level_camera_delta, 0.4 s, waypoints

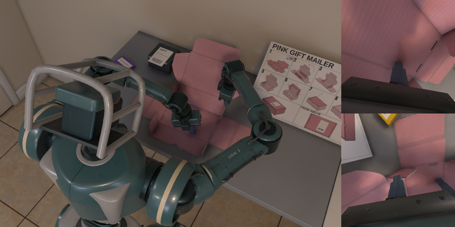R 231 1004 822, 4 100 9, -45 10 -89, 0. L 90 1088 734, 31 95 2, 94 -30 -14, 0. Base. Camera 1964, 0 80 60, 100 0 0

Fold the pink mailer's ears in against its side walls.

R485510470498500500500 L500507501500500500500
